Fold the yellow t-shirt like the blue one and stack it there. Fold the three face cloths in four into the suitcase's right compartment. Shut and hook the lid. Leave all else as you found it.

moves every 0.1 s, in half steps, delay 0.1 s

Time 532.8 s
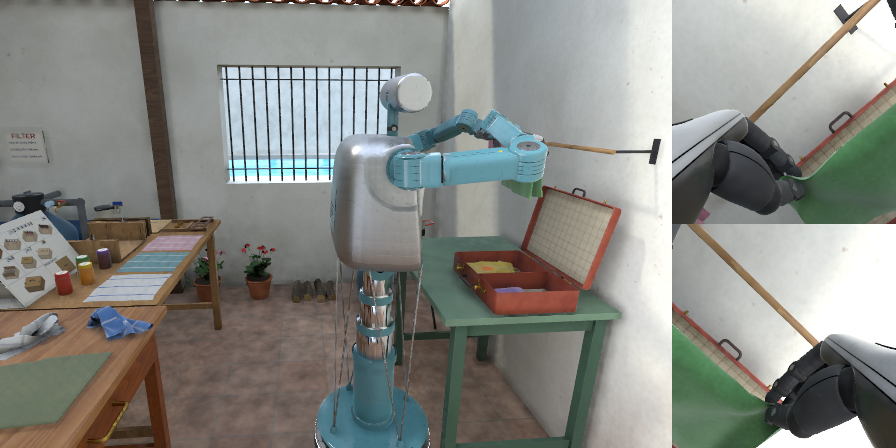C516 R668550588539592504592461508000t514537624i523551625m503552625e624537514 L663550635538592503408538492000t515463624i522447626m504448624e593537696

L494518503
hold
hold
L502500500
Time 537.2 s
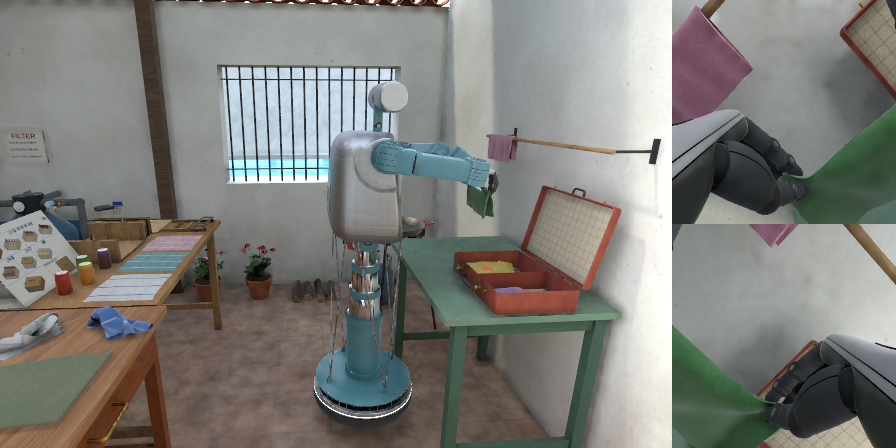C516 R663590672529596502595471508000t514537624i523551625m503552625e619555595 L659590720529596503405529492000t516463625i523448626m504449625e579553777

R503588526501500506500 L505588526499500506500t503471487
R504584516499498508500 L504584516499500508500
R505580505499498508500 L505578507499500508500m501507496
R506578501501500508500 L504578500499500506500i497520490
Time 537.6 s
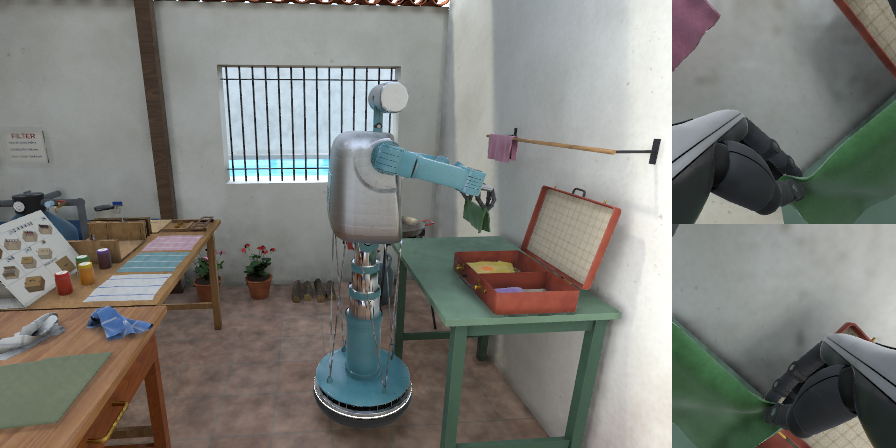C516 R664608676524597502597476509000t514537624i523550625m503551625e617564600 L660608724524597502403524492000t515464625i522448626m503450624e577560777

R504578500501500508500e489530507 L504578500499500506500
R504578500499500506500e489526509 L504578501499500508500
R504572500499500506500 L506572501499500508500t503470487
R502546500 L502546500i497520491
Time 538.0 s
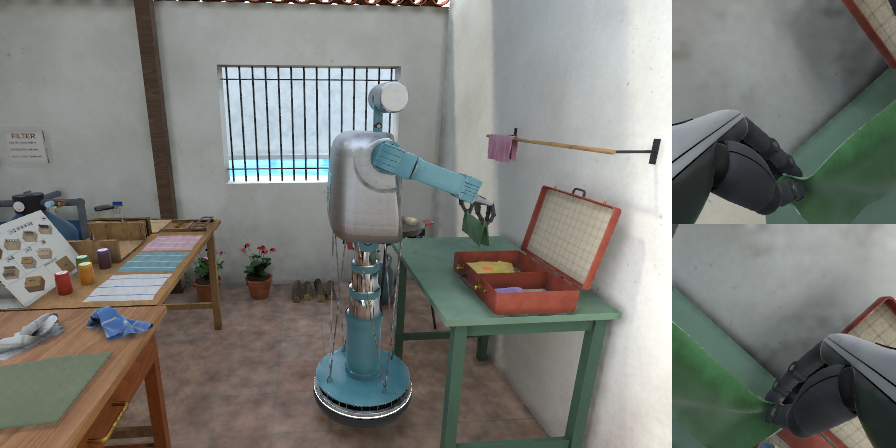C516 R665625676519598501598481508000t514537624i523550625m503551625e615571602 L661625724518598501402518492000t515464625i522448626m504450624e578566775

hold
R500500500 L500500500
Li498521490
Lm501508496
